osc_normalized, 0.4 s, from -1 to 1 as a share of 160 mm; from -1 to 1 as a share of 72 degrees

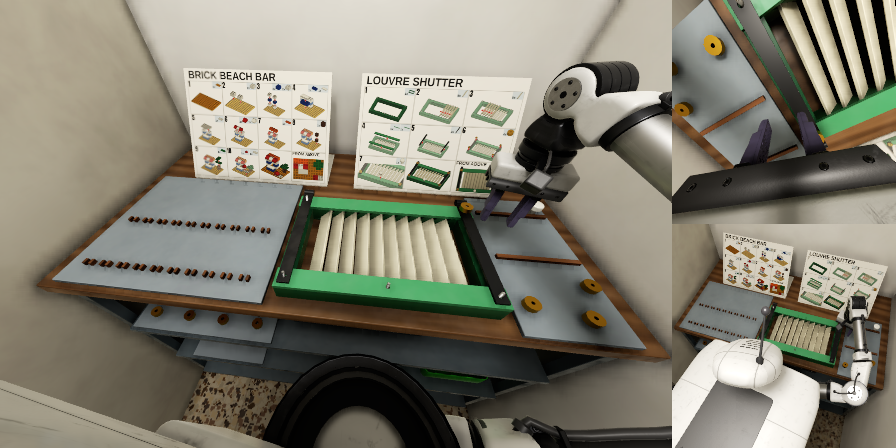R 640 -225 923, 1 0 -100, 17 98 0, 37. Base. Camera 249 18 1240, 68 16 -72, 22 -97 0

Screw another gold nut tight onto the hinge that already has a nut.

[-0.321, -0.149, -0.002, 0.002, 0.001, 0.600, 0.32, 0.000, 0.000, 0.000]
